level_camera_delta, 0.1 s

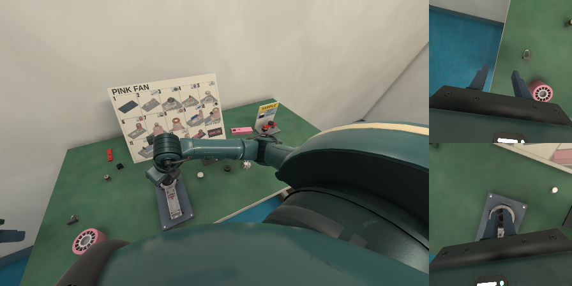R -174 454 284, -29 93 21, 58 0 81, 13. L -482 389 74, -23 95 23, 90 12 42, 50. Base. Camera 501, 0 71 71, 100 0 0

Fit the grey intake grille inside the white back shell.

R503496501499500499540 L502501504500500500484 B500500500
